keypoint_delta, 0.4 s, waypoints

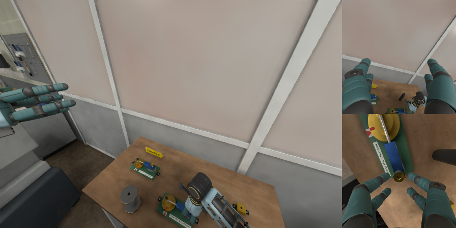R 103 648 225, 0 100 0, 69 0 73, 35, tips 19 -26 131, 19 26 131, -19 25 131, -19 -25 131. L -279 116 270, 63 7 78, 73 -41 -55, 112, tips 19 66 131, 19 -66 131, -19 -66 131, -19 66 131. Base. Camera 736, 0 50 86, 100 0 0

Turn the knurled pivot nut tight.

R505500521557500482439500514t500500500i500500500m500500499r500500500 L500500500501500501500500501 B500500500
